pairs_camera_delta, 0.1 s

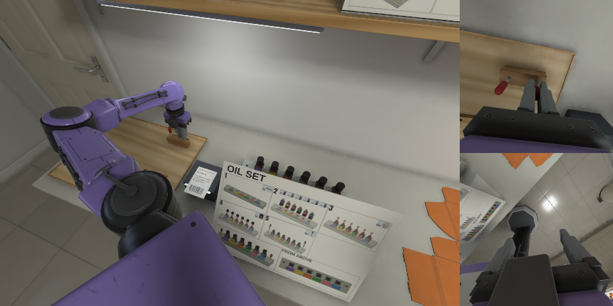R 376 301 135, 0 64 77, 60 61 -51, 94. L -207 -79 858, 0 64 77, 93 27 -23, 12. Base. Head 53 50. Camera 1539, 0 -64 -77

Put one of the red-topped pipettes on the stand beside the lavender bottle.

L: position x=+0 y=-10 z=-12 grip=-5 | base forward=+0 left=+0 turn_left=+0.0 | head pan=-0.1 tilt=+0.0
